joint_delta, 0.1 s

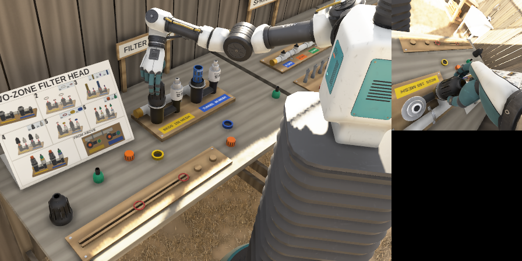R joints 56 19 40 48 -103 -95, 563 -317 177, 0 0 -100, 4 100 0, 55, tips 15 11 125, 24 82 126, 6 82 126, -10 40 66, -22 39 60. Torso joints 460. Base. Camera 347 858 987, 4 -76 -65, -99 -11 6

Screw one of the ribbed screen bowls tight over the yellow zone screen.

R491502516505502512498t500502500i500498500m500498500r500500499l500500500 B500500500
